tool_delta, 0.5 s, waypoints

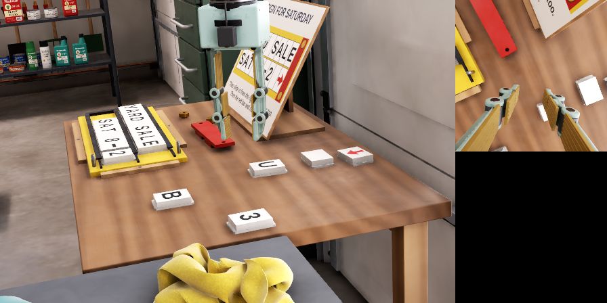R -6 378 1339, -2 100 0, 95 2 -30, 52. Camera 456, -3 30 95, 100 9 0

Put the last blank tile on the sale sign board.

R516642511498500439500
